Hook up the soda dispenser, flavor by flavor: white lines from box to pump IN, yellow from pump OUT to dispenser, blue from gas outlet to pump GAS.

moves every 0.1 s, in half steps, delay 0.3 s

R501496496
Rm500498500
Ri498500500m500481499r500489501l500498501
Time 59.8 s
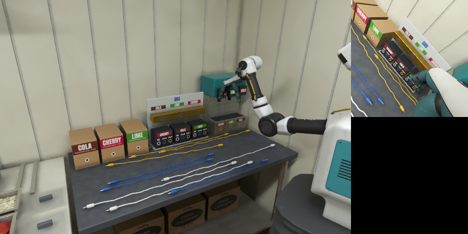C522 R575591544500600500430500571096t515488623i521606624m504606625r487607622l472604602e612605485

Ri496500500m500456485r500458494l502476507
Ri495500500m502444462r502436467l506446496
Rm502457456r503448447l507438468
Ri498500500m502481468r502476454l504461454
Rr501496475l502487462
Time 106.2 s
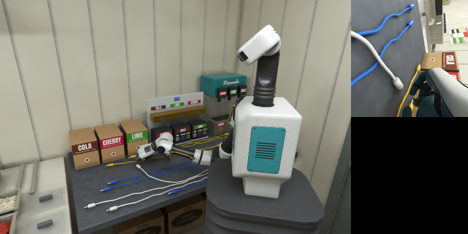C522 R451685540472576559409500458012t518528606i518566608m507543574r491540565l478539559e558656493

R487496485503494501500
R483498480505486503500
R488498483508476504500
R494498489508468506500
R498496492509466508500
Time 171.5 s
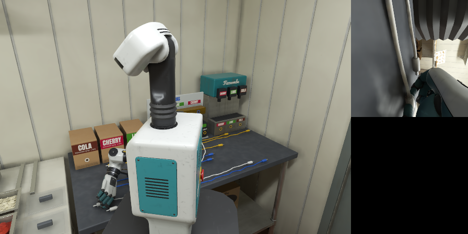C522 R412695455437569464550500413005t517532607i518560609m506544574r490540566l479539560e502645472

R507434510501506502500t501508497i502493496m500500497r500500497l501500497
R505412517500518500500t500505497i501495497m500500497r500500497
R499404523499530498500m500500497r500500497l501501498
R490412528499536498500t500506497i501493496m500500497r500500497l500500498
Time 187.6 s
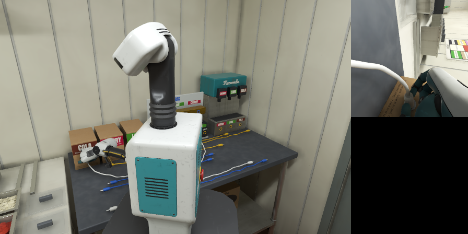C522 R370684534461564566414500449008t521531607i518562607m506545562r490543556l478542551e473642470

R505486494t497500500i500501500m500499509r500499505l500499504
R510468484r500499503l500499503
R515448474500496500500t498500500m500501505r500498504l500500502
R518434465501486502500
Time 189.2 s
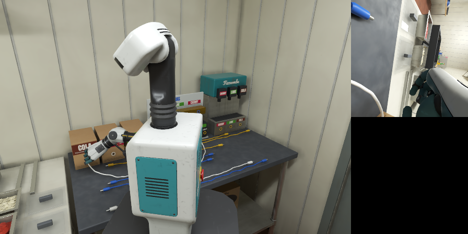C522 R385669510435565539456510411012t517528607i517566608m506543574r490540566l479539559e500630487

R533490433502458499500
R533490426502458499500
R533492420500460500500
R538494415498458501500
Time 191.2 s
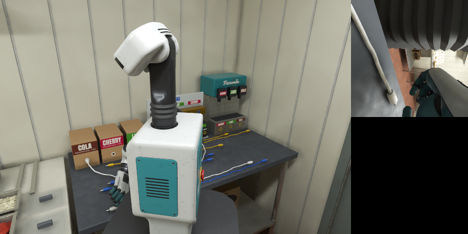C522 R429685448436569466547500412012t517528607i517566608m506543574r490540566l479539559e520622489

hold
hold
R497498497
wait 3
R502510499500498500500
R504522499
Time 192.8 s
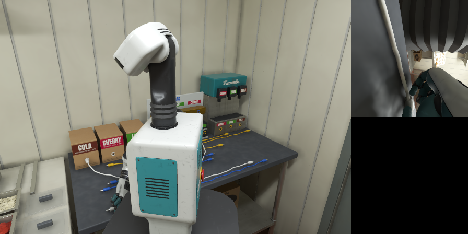C522 R430695447436569465549500413012t517528607i517566608m506543574r490540566l479539559e521633480

Rt500505500i500495500
R499496498
Ri501495500
R497496499i501495500
Rt500498499i500498499
Rt501502498i501496497m500500498r500500498l500501498
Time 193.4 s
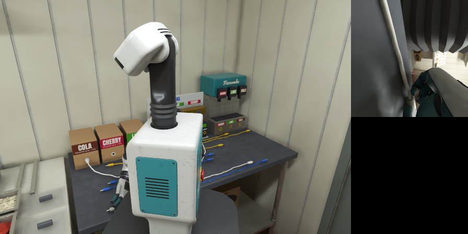C522 R430695447437569465549500413007t517532606i518563608m506543574r490540566l479539559e521633479

Rt501506497i501494496m500500497r500500497l501500497
R502484499t502511495i502490495m500500497
R508460504t502514493i503487493m500500497r500500497l501501497
R502438512504502499500i503486492m500500497r500500497l501501498
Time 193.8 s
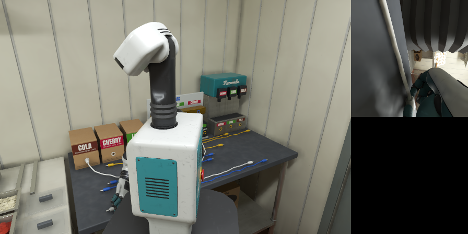C522 R430695447437569465549500413006t517531606i518560608m506543573r490540566l479539559e520633480

R487428525506506500500t501516492i501484491m500500497l500500498
R463434541509514501500t502512495i496487493m500500497r500500497l500500498
R437450558513522502500t503510496i494489494m500500497l500500498
R419460568516528503500t505508497i497490494m500500497r500500497l500501498
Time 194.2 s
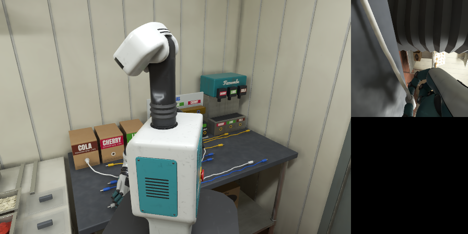C522 R431688449437569466548501412002t517534604i525558607m506543569r490540562l479540555e521624487

R418462572518530503500m500500497l500501498
R424460577515534501500t504511495i503487493m500501498r499501498
R429460581515536500500t502513493i502486491m500501498l500501499
R439462585514540498500t502514493i502485491m500501499l500501499
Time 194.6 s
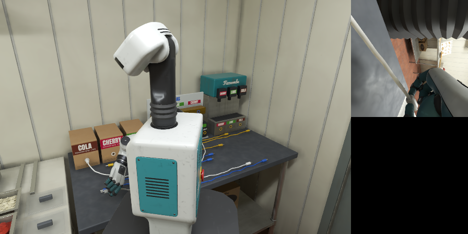C522 R420678460432571480536509407003t516534606i518560608m506543566r491540559l479540553e515612495

R448464582511540496500t502515492i501484489m500501499r500501499
R462470577509542495500
R471474574507542496500t503515492i503484490r500502499
R482482569506542494500
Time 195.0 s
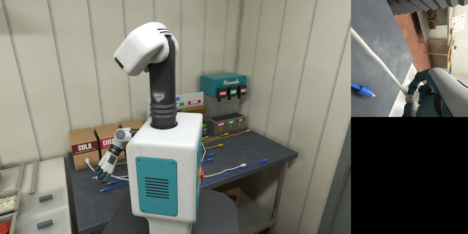C522 R406671477431572504514518403003t517534605i521559608m506544563r490541557l478541551e511613495

R491488564504542492500
R496494560502542493500
R501498556500540494500
R506502553499542496500
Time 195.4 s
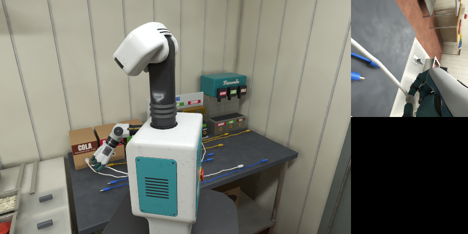C522 R400666493438574526487522403004t518534606i520559608m506545563r490543556l478542551e509612496

R509504548497542497500
R510506545496542499500
R510508543494542502500
R509506541493540504500
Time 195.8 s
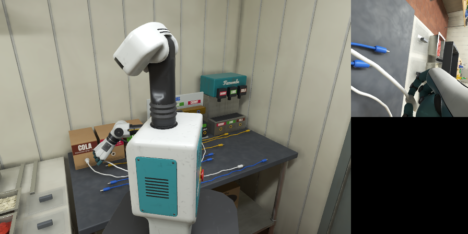C522 R401666505451577541461523411004t518534606i520559608m506545563r490543556l478542551e509611496

R505504542492540507500
R504500545491538511500
R503498549490538516500
R507496561493536517500
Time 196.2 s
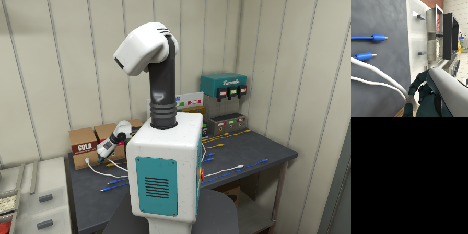C522 R403668515464579550438519424004t518534606i520559608m506545563r490543556l478542551e511610496

R511496574496534520500
R518498576499528517500
R521498567504518513500
R516496545504510507500t504515492i502484489
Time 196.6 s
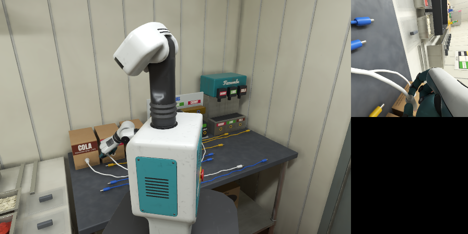C522 R404669526470579553419508442004t518534606i520559608m506545563r490543556l478542551e513609497

R510496518
hold
R501496497502500499500
hold
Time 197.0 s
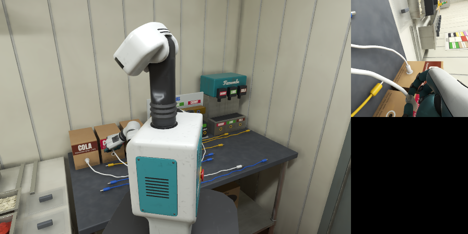C522 R408669539470576558411501454004t518534606i519559608m506545563r490543556l478542551e514606498

hold
hold
hold
R503496495
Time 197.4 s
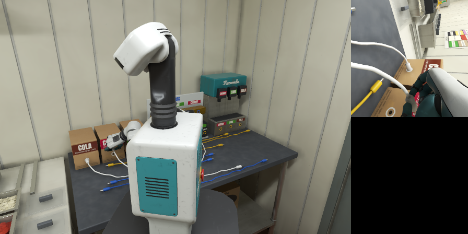C522 R408669540471576558411501454004t520534606i518559608m506545563r490543556l478542551e514606498

hold
hold
R503494495
hold
hold
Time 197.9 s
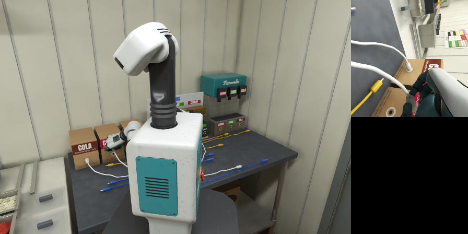C522 R408669540471576558411501454004t520534606i518559608m506545563r490543556l478542551e514605498

hold
R501508497
R504526499
R504552501t501515493
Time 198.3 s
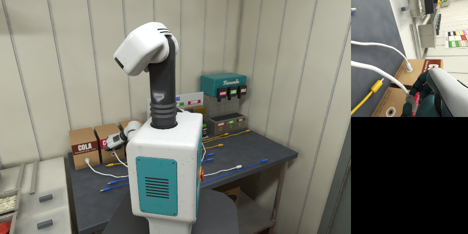C522 R408669540471576558411501454004t520534606i518559608m506545563r490543556l478542551e514604498

R504568501499502503500
R503568497
R503550497500500500500
R501526497
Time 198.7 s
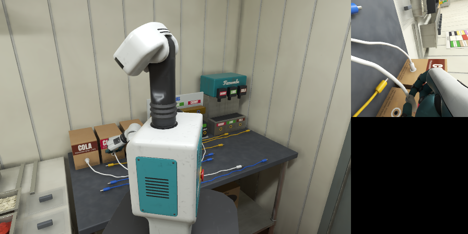C522 R409674540471576558411501454004t520534606i518559608m506545563r490543556l478542551e514613495

hold
hold
hold
hold
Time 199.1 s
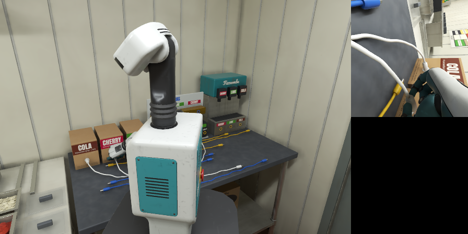C522 R409685541470576558411500455004t519533606i518559608m506545563r490543556l478542551e512625489

R500496500
R497496503497498499500
R495496506497496499500
R496494508497496499500
R496494508497496499500
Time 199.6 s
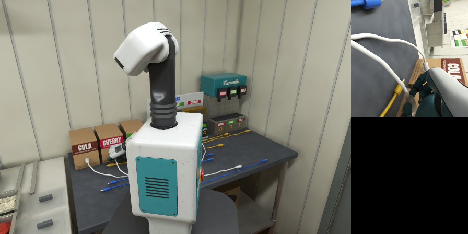C522 R409685541470576558411500455004t519533606i518559608m506545563r490543556l478542551e512625489

R497496505497496499500
R497496505497496499500
R495494506497496499500
R496494508t500515493
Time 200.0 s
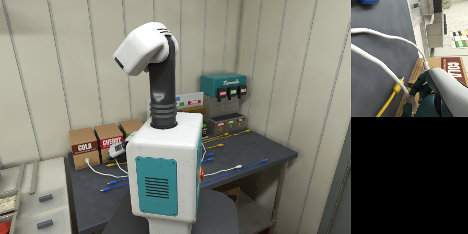C522 R408685543470577556412500452004t519533606i518559608m506545563r490543556l478542551e509624490

R495494506
R497496505
R495496506t501512495i503487492
R495496506t500507497i502491494r500501499
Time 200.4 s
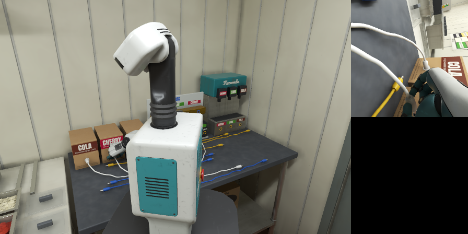C522 R407685544469578554413500450004t519533606i518559608m506545563r490543556l478542551e507624490

R498496507
R496494508t500509497i502490494
R495494510t500510496i502488494
R501496497t501512495i503486492
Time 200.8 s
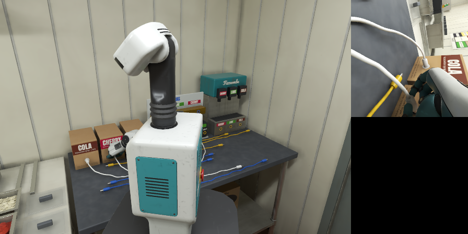C522 R407685546469578554413500450004t518533606i518559608m506545563r490543556l478542551e505625490

hold
hold
R497496497t501513494
hold
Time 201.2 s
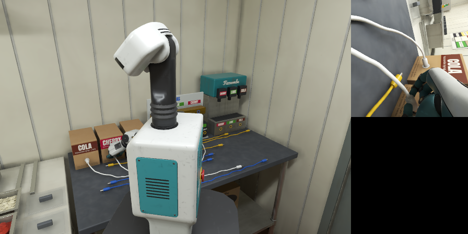C522 R407685546469578554413499450004t518533606i518559607m506545563r490544555l478542551e505625490

hold
Rt501514493i503485490
Rt501515493i503484490
R497494503508500504500i503484490
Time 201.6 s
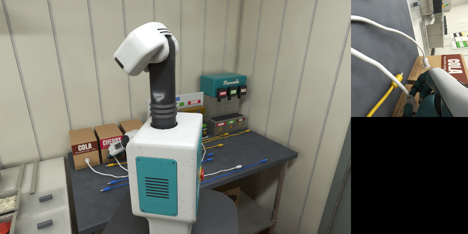C522 R407685546469578554413500450004t518533606i518559607m506545563r490544555l478542551e505625490

R494494508517500507500
R492492515525500511500
R490492520527502512500
R489492525522502510500
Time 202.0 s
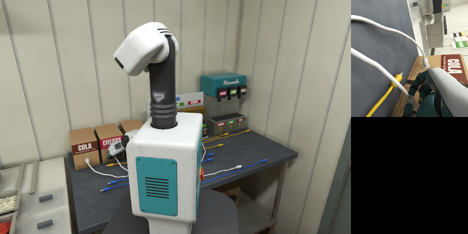C522 R407685546468577555413500450004t518534606i520559607m506545563r490544555l478542551e505625490

R489498518t501512494i501490496
R490492514503500503500t500512493
Rt500513492i501490495
Rt501515491i502489493
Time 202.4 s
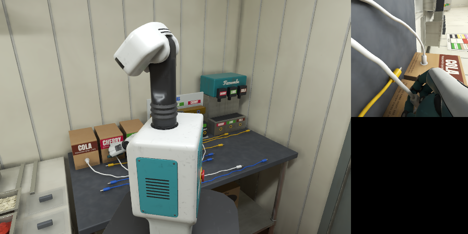C522 R406684549464566566413501451000t519539604i520551603m506546560r490544555l478542551e506628487

R499496498i502488492
Rt501515491
Rt501516491i503487492
hold
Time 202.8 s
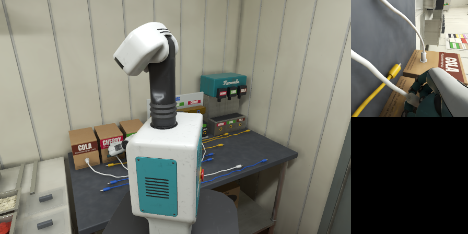C522 R404684551462564567413500451000t519540605i520550606m506546561r490544555l478542551e505628487

Rt501517490i503487491
R497498503i503486490
R495498506t501517489
hold
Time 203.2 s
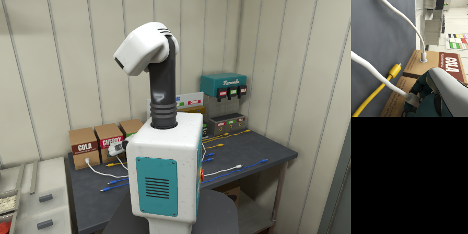C522 R404684551462564567413500451000t519540606i520550607m506546561r490544555l478542551e505629487

hold
hold
R499498503507500502500
R497498505512502505500
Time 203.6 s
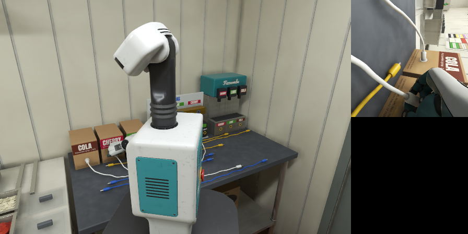C522 R404684552462564567413500451000t519540606i520550607m506546561r490544555l478542551e504629487

R497500505514502506500
R499498503514502506500
hold
hold
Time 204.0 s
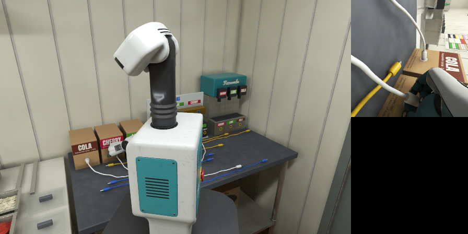C522 R403684553461561569413501451000t519540606i520550607m506546561r490544555l478542551e504630487

hold
R501496496
R500496494
hold
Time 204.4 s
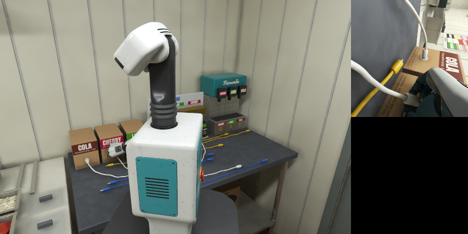C522 R403684553460555573412501452000t519540606i520550607m506546561r490544555l478542551e504632485

hold
hold
hold
R501494496
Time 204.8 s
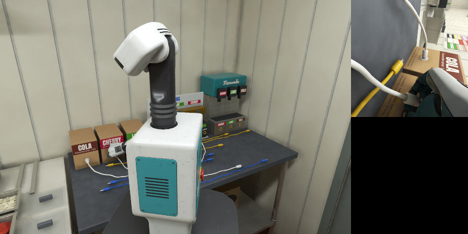C522 R403684553460555573412501452000t519540606i520550607m506546561r490544555l478542551e505632485

hold
Rt501515490i503489491m500500502r500499501l500500501
Rt499505496i500499496m500497504r500500503l500500503
Rt498492499i498511500m500499508r500498505l501498507
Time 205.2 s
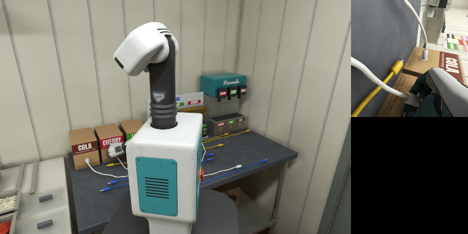C522 R403684553460555573412501452000t519540606i520550607m506546561r490544555l478542551e505632485

Rt498488501i498515501m500498511r500498506l500498504
Rt498488501i498514502m500500512l500499503
R499498498500500500500t499491501m500500510l500500502
Rt500497500m500500503r500500502
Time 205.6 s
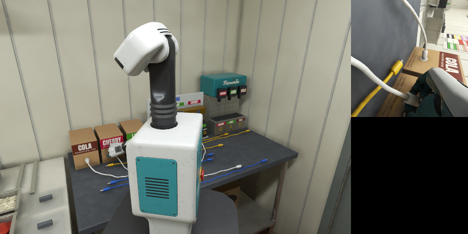C522 R403684553460555573412501452000t519539606i519552606m506544563r490543558l478541554e505632485

Rt500498500r500500502
R505494490r500500502l500500501
R515490474t499499500r500500502
R523486459t499500500
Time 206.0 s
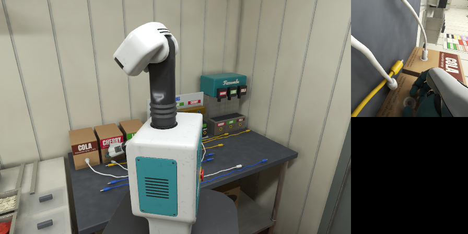C522 R403684553460555573413501452013t518527607i517566608m506544575r490541563l478540558e505632485

R525484452t500501500r500499501l501500501
R519486460
R509490476l501499501
hold
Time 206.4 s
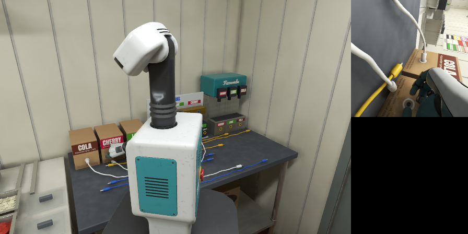C522 R406683550460555573412501452013t517527606i517566608m506543575r490541565l478540558e510631485

hold
R501496496
hold
hold
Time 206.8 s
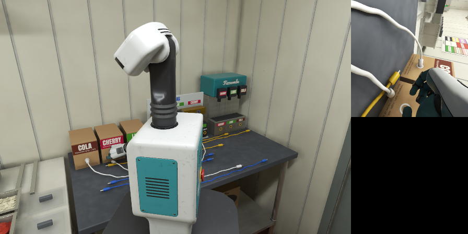C522 R408681545460555573413501452012t517528606i517566608m506543575r490540566l479539560e514630485

hold
Rt500498504i499504506
Rt501487514i498516515
Rt500475517i497530516
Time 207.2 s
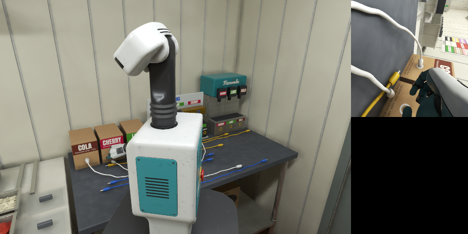C522 R408681545460555573413501452012t517528606i517566608m506543575r490540566l479539560e514630485

Rt499466513i499533509
Rt500473504
Rt498485500i501510499
Rt498493498
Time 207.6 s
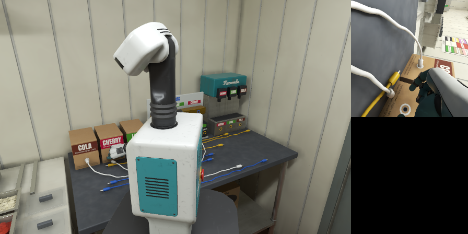C522 R408682545460555573413501452041t518511622i514590625m506543575r490540566l479539560e514630485

Rt498497499
Rt499509501i500495502
R499488490t500515501i500488501
R495478485t500514501i500488501
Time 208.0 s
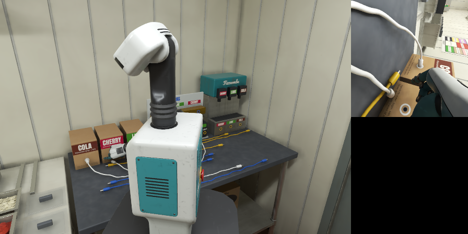C522 R408682545460555573413501452071t516488623i515604624m506543575r490540566l479539560e514630485

R491464478494496495500i500489500
R489460472487492492500i500490500
R488460470481490487500t500502498i500489500
R488470470481490485500t500510500i500489500
